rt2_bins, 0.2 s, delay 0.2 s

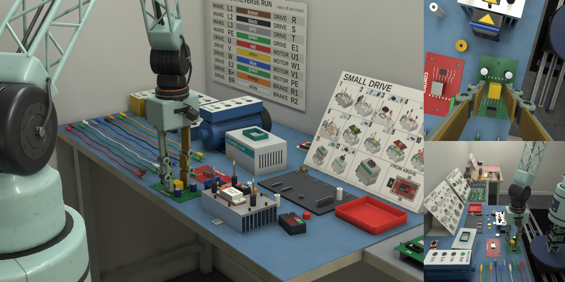R 604 426 32, 0 0 -100, -100 -8 0, 43. Base. Camera -235 -977 734, 53 78 -34, 82 -57 -3

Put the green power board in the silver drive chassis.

0 128 128 128 128 128 128 227 128 128 128
